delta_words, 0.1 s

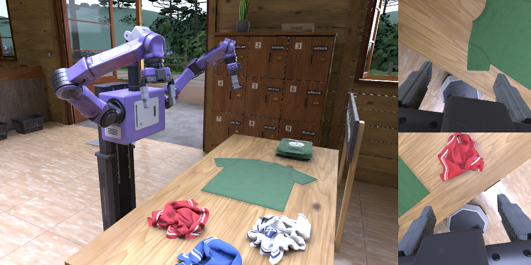R -136 191 983, 14 97 -19, -80 0 -60, 94. L 206 191 1553, 24 97 -1, -6 0 -100, 94. Base. Camera 1414, 1 29 96, 100 -2 0

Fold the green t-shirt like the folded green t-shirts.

R right 0 L right 0 B554500500
